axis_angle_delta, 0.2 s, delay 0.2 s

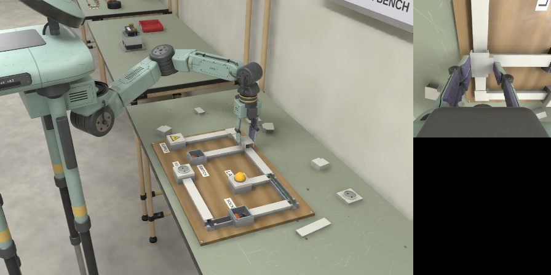R 719 -207 74, -1 0 -100, -99 17 1, 43. Base. Camera -81 -1289 876, 43 74 -52, 86 -51 0

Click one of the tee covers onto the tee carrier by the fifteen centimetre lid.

position: 0.0 0.2 -0.3; rotation: -0.88 -0.43 -0.19 0.2; gripper: 3.3
base: 0.0 0.0 0.0
